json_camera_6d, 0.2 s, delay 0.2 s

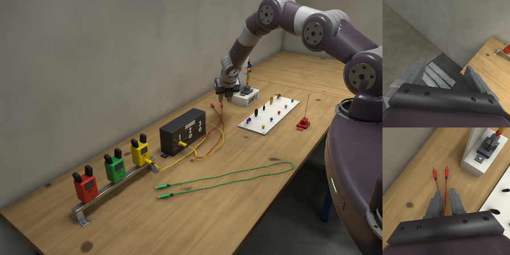R 141 -126 1317, -2 45 89, 99 -12 8, 23. L 37 260 330, -83 48 28, 1 -49 87, 94. Base. Camera 622, -2 -87 -49
{"right": {"position": [0.141, -0.126, 1.317], "rotation": [-0.145, -0.886, 0.440, 0.989, -0.122, 0.080], "gripper": 0.023}, "left": {"position": [0.037, 0.260, 0.330], "rotation": [-0.551, -0.730, -0.405, 0.011, -0.492, 0.871], "gripper": 0.094}, "base": [0.000, 0.000, 0.000]}

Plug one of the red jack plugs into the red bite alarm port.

{"right": {"position": [0.132, -0.126, 1.361], "rotation": [0.001, -0.917, 0.400, 0.999, -0.013, -0.033], "gripper": 0.023}, "left": {"position": [0.037, 0.260, 0.330], "rotation": [-0.550, -0.730, -0.406, 0.010, -0.492, 0.871], "gripper": 0.094}, "base": [0.000, 0.000, 0.000]}
